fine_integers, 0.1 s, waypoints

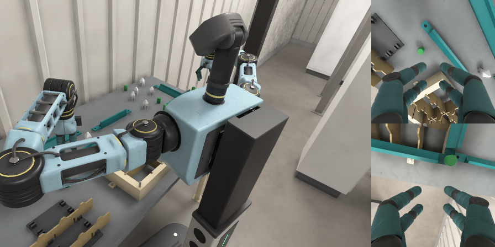R 518 -554 152, 0 0 -100, 91 42 0, 38, tips 19 -27 131, 19 27 131, -19 27 131, -19 -27 131. L 357 328 151, 0 -1 -100, 91 -41 0, 22, tips 19 19 131, 19 -19 131, -19 -19 131, -19 19 131. Base. Camera -304 547 760, 52 -64 -57, -68 -71 17
51805,-55384,15166,16841,26482,11,3761,1857,-2730,13117,1857,2651,13125,-1857,2682,13123,-1857,-2676,13079,35736,32813,15143,26310,17051,-110,2213,1856,1915,13122,1857,-1918,13101,-1857,-1913,13114,-1857,1908,13123,0,0,0

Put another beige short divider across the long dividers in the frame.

51825,-55427,15149,16897,26449,-3,3705,1857,-2735,13113,1857,2697,13091,-1857,2698,13108,-1857,-2685,13073,36262,37964,15026,24842,19235,-7,2239,1856,1948,13119,1857,-1928,13095,-1857,-1943,13106,-1857,1874,13113,19,39,-5
